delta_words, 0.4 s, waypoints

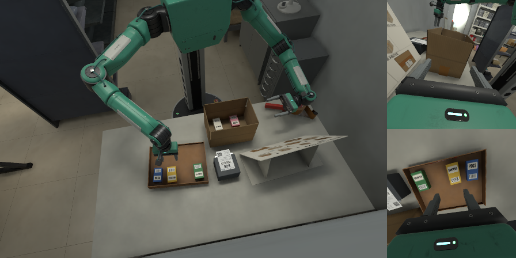R -183 887 363, 1 100 -8, -100 0 -5, 60. L 395 918 673, -97 8 -22, -23 -6 97, 100. Base. Camera 1066, -6 86 51, 100 7 0

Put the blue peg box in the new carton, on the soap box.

R left 88 down 76 near 50 tipaway 3 cw 2 L right 0 tipaway 0 B500500500
